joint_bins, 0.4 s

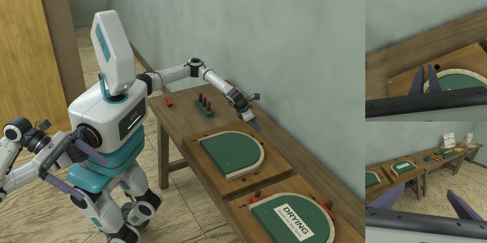R joints 113 125 -36 135 -54 89 22, 243 -387 403, 86 11 -50, 8 -99 -8, 128. L joints 92 63 -93 96 -123 77 72, 593 446 112, 47 33 -82, 57 -82 0, 12. Torso joints 302. Base. Camera 744 -891 1157, -31 72 -62, 91 41 3

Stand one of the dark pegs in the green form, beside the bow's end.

128 128 128 128 128 128 128 255 133 179 138 186 130 153 144 80 128 128 128 128
